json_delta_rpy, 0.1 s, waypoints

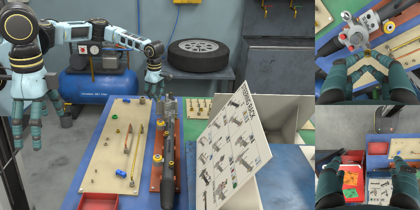R 308 -362 411, 0 0 -100, 0 100 0, 112, tips 19 -66 131, 19 66 131, -19 66 131, -19 -66 131. L 505 318 147, 0 0 -100, -49 -87 0, 10, tips 21 13 131, 19 -13 131, -19 -5 130, -19 5 130. Base. Camera 594 -893 757, -5 88 -47, 100 6 0

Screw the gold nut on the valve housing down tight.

{"right": {"position": {"x": -0.2, "y": 0.4, "z": 0.2}, "rotation": {"roll": 0.0, "pitch": -0.1, "yaw": 0.0}}, "left": {"position": {"x": -6.9, "y": -2.5, "z": 25.2}, "rotation": {"roll": -0.1, "pitch": -0.1, "yaw": 0.3}, "grip": 0.19, "thumb": {"thumb_x": -0.4, "thumb_y": 7.4, "thumb_z": -0.3}, "index": {"index_x": 0.0, "index_y": -8.0, "index_z": -0.3}, "middle": {"middle_x": 0.0, "middle_y": -9.6, "middle_z": 0.3}, "ring": {"ring_x": 0.0, "ring_y": 10.1, "ring_z": 0.3}}, "base": {"forward": 0.1, "left": -0.4, "turn_left": 0.0}}
